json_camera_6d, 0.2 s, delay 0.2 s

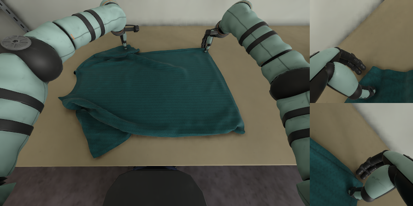R 269 -298 559, -1 48 88, 0 -88 48, 27, tips 13 20 104, 18 59 105, 4 60 105. L -165 -321 569, -2 44 90, 26 87 -42, 36, tips 12 -15 105, 18 -64 105, 4 -64 105. Base. Head 0 40. Camera 360, 0 -49 -87
{"right": {"position": [0.269, -0.298, 0.559], "rotation": [-1.000, -0.002, -0.005, -0.001, -0.875, 0.484], "gripper": 0.027, "thumb": [0.013, 0.020, 0.104], "index": [0.018, 0.059, 0.105], "middle": [0.004, 0.060, 0.105]}, "left": {"position": [-0.165, -0.321, 0.569], "rotation": [0.965, -0.226, 0.131, 0.260, 0.868, -0.423], "gripper": 0.036, "thumb": [0.012, -0.015, 0.105], "index": [0.018, -0.064, 0.105], "middle": [0.004, -0.064, 0.105]}, "base": [0.000, 0.000, 0.000], "head": [0.000, 0.698]}

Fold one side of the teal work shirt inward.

{"right": {"position": [0.268, -0.296, 0.563], "rotation": [-1.000, -0.002, -0.005, -0.001, -0.875, 0.484], "gripper": 0.028, "thumb": [0.013, 0.019, 0.104], "index": [0.018, 0.059, 0.106], "middle": [0.003, 0.059, 0.105]}, "left": {"position": [-0.165, -0.319, 0.572], "rotation": [0.965, -0.226, 0.130, 0.260, 0.868, -0.423], "gripper": 0.037, "thumb": [0.012, -0.014, 0.104], "index": [0.018, -0.064, 0.105], "middle": [0.004, -0.064, 0.105]}, "base": [0.000, 0.000, 0.000], "head": [-0.001, 0.698]}
